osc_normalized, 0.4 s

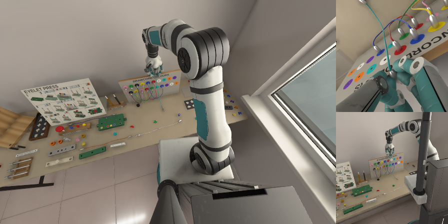R 625 220 276, 4 1 -100, 98 19 4, 23, tips 0 28 100, 15 -5 147, 11 11 146, -11 11 146, -16 -5 146. Base. Camera 8 183 837, 48 -4 -88, -8 -100 0

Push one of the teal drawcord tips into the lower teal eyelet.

[-0.018, -0.006, 0.009, 0.000, 0.000, 0.000, 0.90, 0.000, 0.000, 0.000, 0.000, 0.000, 0.000, 0.000, 0.000, 0.000, 0.000, 0.000, 0.000, 0.000, 0.000, 0.000, 0.000, 0.000, 0.000]
